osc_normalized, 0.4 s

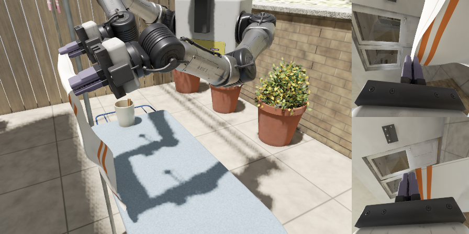R 715 -98 1285, 82 -51 -26, -22 13 -97, 2. L 853 123 1283, 82 -51 -26, -22 14 -96, 2. Base. Camera 1119 500 1444, -74 -47 -48, -53 85 -2

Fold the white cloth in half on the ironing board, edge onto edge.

[0.018, -0.017, -0.369, -0.008, -0.027, -0.007, 1.00, 0.020, -0.017, -0.369, -0.006, -0.026, -0.001, 1.00, 0.000, 0.000, 0.000]
